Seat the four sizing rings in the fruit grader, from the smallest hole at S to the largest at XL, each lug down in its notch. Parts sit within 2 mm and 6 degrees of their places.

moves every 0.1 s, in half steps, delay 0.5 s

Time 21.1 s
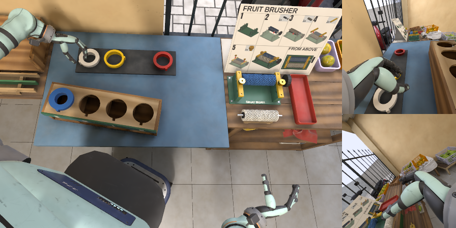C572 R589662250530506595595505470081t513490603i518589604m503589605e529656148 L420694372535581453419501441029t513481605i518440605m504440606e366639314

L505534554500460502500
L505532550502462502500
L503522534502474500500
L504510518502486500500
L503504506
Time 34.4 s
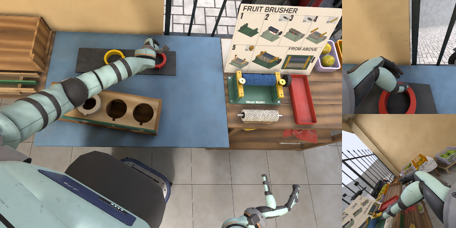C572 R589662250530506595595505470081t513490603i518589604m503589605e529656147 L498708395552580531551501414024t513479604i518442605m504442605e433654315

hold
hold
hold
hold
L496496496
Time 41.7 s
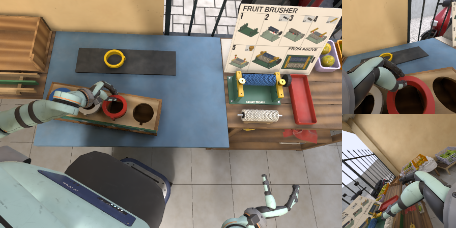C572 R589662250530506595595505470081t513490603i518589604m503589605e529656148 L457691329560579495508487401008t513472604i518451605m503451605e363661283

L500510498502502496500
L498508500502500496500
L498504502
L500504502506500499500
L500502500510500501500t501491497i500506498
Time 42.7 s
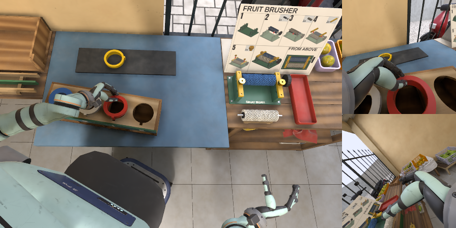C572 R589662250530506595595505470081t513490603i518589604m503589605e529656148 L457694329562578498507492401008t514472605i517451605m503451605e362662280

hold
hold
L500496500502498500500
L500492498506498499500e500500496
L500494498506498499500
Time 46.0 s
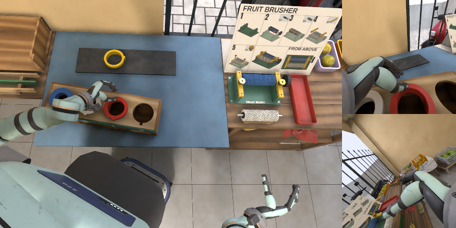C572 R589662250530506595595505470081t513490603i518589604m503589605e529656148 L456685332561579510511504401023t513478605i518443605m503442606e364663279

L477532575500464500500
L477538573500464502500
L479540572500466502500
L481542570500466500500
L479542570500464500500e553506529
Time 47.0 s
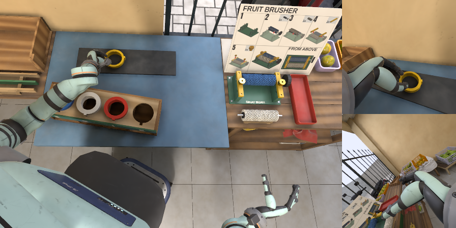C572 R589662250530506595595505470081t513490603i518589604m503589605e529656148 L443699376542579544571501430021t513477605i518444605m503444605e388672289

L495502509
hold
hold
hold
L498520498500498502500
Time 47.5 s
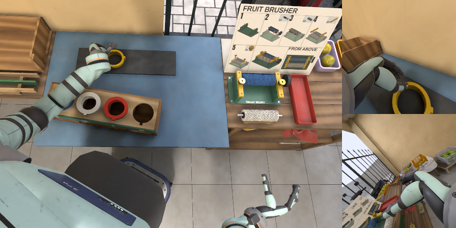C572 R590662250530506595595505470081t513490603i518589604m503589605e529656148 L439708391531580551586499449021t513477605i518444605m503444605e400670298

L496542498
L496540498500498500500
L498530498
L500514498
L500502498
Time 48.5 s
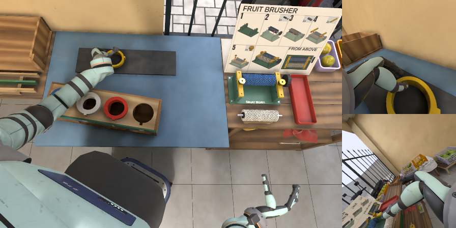C572 R589662250530506595595505470081t513490603i518589604m503589605e529656148 L438717391529580552587500451021t513477605i518444605m503444605e402671298

Lt500495500i500506500m500506500
Lt500495500i500506500m500506500
Lt500498499m500501499
Lt500494498i499504498m500502498
Lt501491497i499505497m500502498
Lt501490497i499505498m500504499
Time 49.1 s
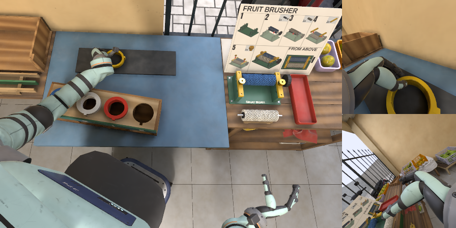C572 R589662250530506595595505470081t513490603i518589604m503589605e529656148 L438717391529580552587500451007t513472605i518452606m503452606e402671298

hold
Li500506498
hold
hold
L498482500
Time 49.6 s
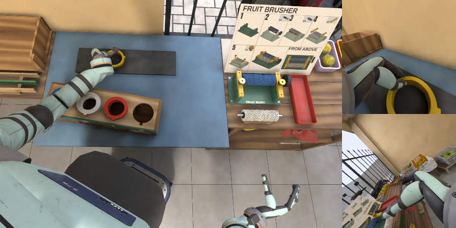C572 R589662250530506595595505470081t513490603i518589604m503589605e529656148 L438717391529580552587500451004t513471605i518454606m503453605e402671298

L498464500e490498501
L500444498e488498501
L500434498e492500499
L498454498
L500482500
hold
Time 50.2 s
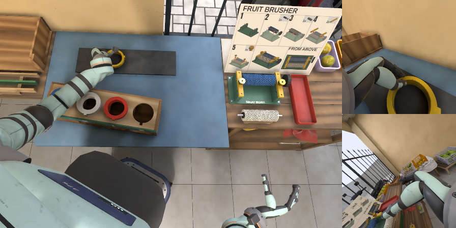C572 R589662250530506595595505470081t513490603i518589604m503589605e529656148 L438714391529580552587500451004t513470605i518454606m503454606e401671298

hold
L509484487500514500500
L521472474500530500500
L525468467498536498500
L525468467498536498500e455490496
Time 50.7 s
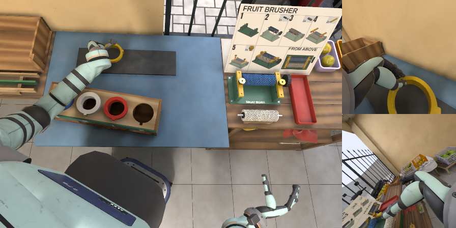C572 R589662250530506595595505470081t513490603i518589604m503589605e529656148 L438705391529580552587500451004t513471605i518454606m503454606e400671298

L527468469498536498500
L529468469498536500500
L529468469498536500500
L531468467496538498500
L531470465496538498500
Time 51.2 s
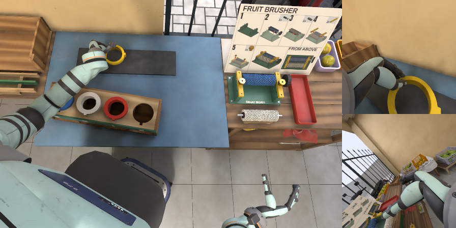C572 R589662250530506595595505470081t513490603i518589604m503589605e529656148 L443700386540580544575500434004t513471605i518454606m503454606e392670296

L530470463498536498500e467478515
L532472463498536498500
L534476460498536500500
L536480458496538500500
L536484456496538500500
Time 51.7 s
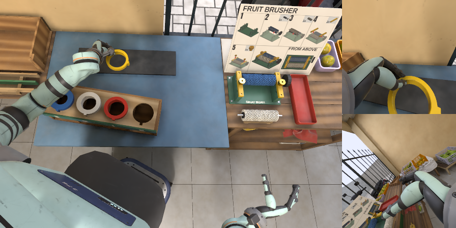C572 R589662250530506595595505470081t513490603i518589604m503589605e529656148 L453691375553581525545498411004t513471605i518454606m503454606e383666297

L536488454498536500500
L537492452498536500500
L538496454496536500500
L539498452496536500500
L539498450498536500500
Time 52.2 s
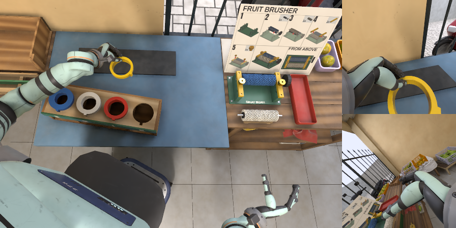C572 R589662250530506595595505470081t513490603i518589604m503589605e529656148 L462685364557582504512496401004t513471605i518454606m503454606e377661301

L539498450498538500500
L537498450496538500500
L537498448496536500500
L537500446498536502500
L539500446498536502500
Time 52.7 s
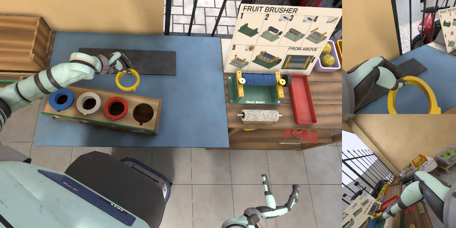C572 R589662250530506595595505470081t513490603i518589604m503589605e529656148 L473685350554582484479495402004t513471605i518454606m503454606e376658305

L539498446498536500500m501504497
L537500444498536500500
L535512446498534502500
L529520453498532502500
L517520472498520500500
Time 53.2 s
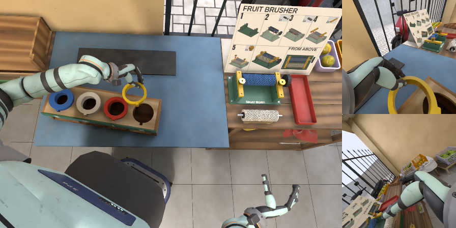C572 R589662250530506595595505470081t513490603i518589604m503589605e529656148 L483686336545583467450493414004t513471605i518454606m503454606e381655310

L505516489
L500510498500500500500
L498506500
hold
Lm500503499
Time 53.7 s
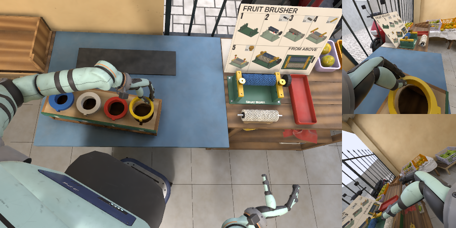C572 R589662250530506595595505470081t513490603i518589604m503589605e529656148 L491689322532583454426491433004t513471605i518454606m504454605e387655313

hold
hold
hold
hold
L498496496
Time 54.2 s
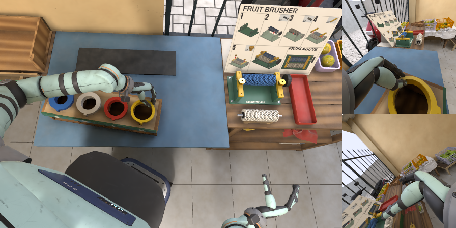C572 R589662250530506595595505470081t513490603i518589604m503589605e529656148 L492692322532583453426491434004t513471605i518455606m504454605e388656313

hold
hold
hold
L498502500494502503500
L498506500488502503500
L500506502490502501500
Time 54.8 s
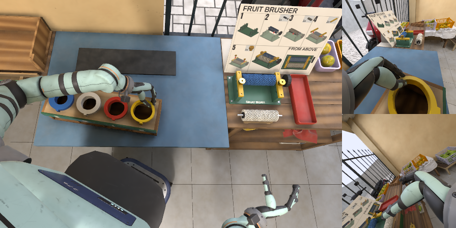C572 R589662250530506595595505470081t513490603i518589604m503589605e529656148 L492692322532583453426491434004t513471605i518454606m504454605e388656313

L502502502
L500502500504500496500
L498500498507502491500
L500500498507504493500
L500500498504506496500
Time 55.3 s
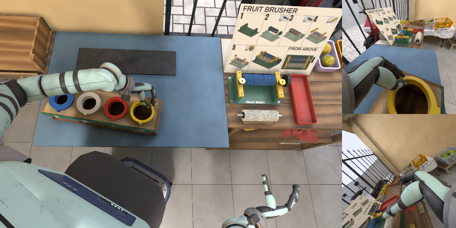C572 R589662250530506595595505470081t513490603i518589604m503589605e529656148 L492693322530580448425486436004t513471605i518454606m504454605e388656314

L500498496504506496500
L498498496504506496500
hold
L498498498502500498500
hold
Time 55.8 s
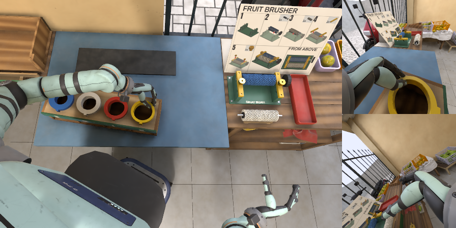C572 R589662250530506595595505470081t513490603i518589604m503589605e529656148 L492694322532581450422493438004t513471605i518454606m504454605e388657312

Lt502490497
hold
hold
Lt501495499i499502500m500502500
Lt499500500i500501500m500500501
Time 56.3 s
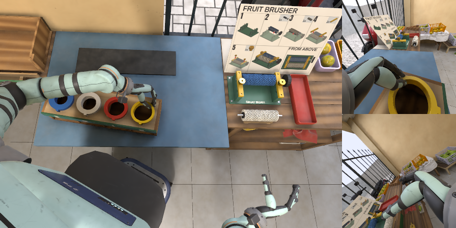C572 R589662250530506595595505470081t513490603i518589604m503589605e529656148 L492694321533581452421496439004t513471605i518454606m504454605e387657312

Lt500501500i500499500m500499500
Lt500502500i500499500m500498500
Lt500502500i500497500m500497500
Lt500503500i500497500m500496500
Lt500505499i500492499m500491500
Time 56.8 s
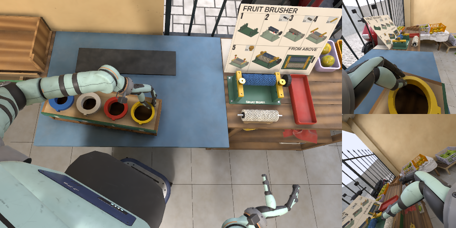C572 R589662250530506595595505470081t513490603i518589604m503589605e529656148 L492694321533581452421496439005t513472605i518454606m504454606e387657312

Lt500503499m500490500
Lm500491500
Li500498500
Lm499496500
Lm499498500
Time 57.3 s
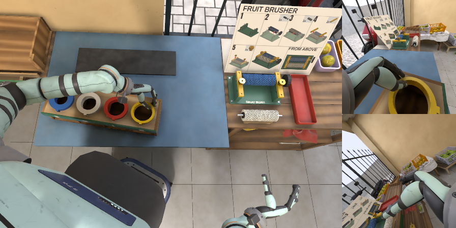C572 R589662250530506595595505470081t513490603i518589604m503589605e529656148 L492694321533581451421496439012t513475605i518450606m504450605e387657312

Lm499499501
Lm500500501
Lm500501501
L496478498m500502501
L488440499
L470424497t500507500i499493500m500495500
L445434494t500513500i499487500m500489499
L427446491498500500500t500517500i500483500m500484499
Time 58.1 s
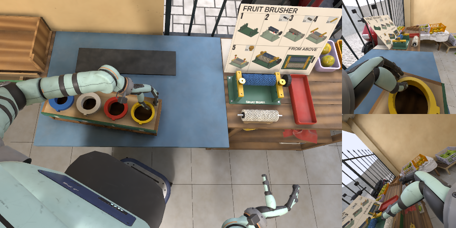C572 R589662250530506595595505470081t513490603i518589604m503589605e529656148 L492694321533581452421496439021t513477604i518445605m503442605e387657312

L419452490m500488500
L414458489i500493500
L414460489
L415460491
L417460490
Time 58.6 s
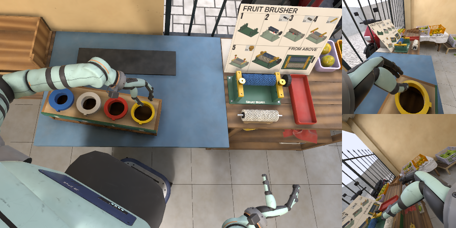C572 R589662250530506595595505470081t513490603i518589604m503589605e529656148 L481678320534581452421496438040t513487604i518434605m503434605e375647314

L417460490
L415460491e439394452
L435468493
L471484495
hold
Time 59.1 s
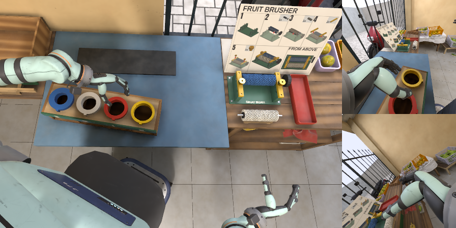C572 R589662250530506595595505470081t513490603i518589604m503589605e529656148 L460669318534581452421496438055t513494604i518427605m503427605e353627307

hold
hold
hold
hold
hold
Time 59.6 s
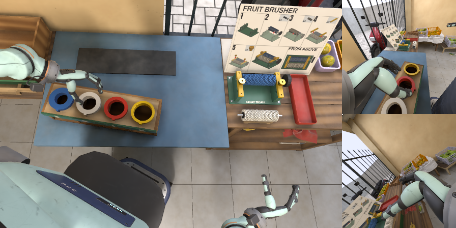C572 R589662250530506595595505470081t513490603i518589604m503589605e529656148 L444662316534581451421496439055t513495604i518427605m503427605e344610299

hold
hold
hold
hold
hold
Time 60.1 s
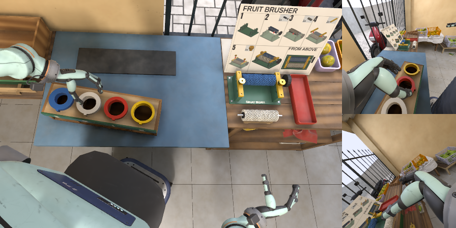C572 R589662250530506595595505470081t513490603i518589604m503589605e529656148 L445662316533581451421496439055t513495604i518427605m503427605e344610299

hold
hold
hold
hold
hold
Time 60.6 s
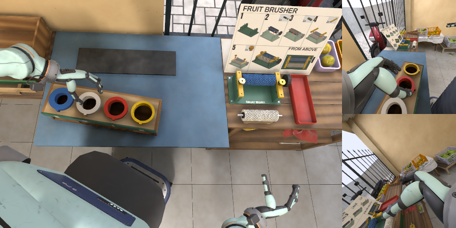C572 R589662250530506595595505470081t513490603i518589604m503589605e529656148 L445662316533581451421496439055t513495604i518427605m503427605e344610299

hold
hold
hold
hold
hold
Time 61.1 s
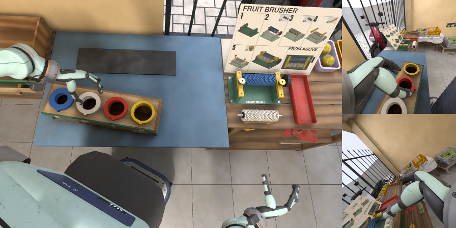C572 R589662250530506595595505470081t513490603i518589604m503589605e529656148 L445662316533581451421496439055t513495604i518427605m503427605e344610299

done
